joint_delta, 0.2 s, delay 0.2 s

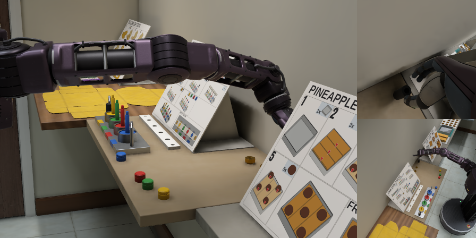R joints 100 47 -131 42 82 -73 94, 544 -555 73, 0 0 -100, -9 -100 0, 37, tips 13 14 104, 20 64 105, 5 65 106, -8 34 55, -18 33 50. Torso joints 578. Base. Camera -443 -1050 463, 73 63 -27, 66 -75 1

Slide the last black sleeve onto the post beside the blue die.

R501500500506498499505500t499500500r500500500l500500500 B500500500
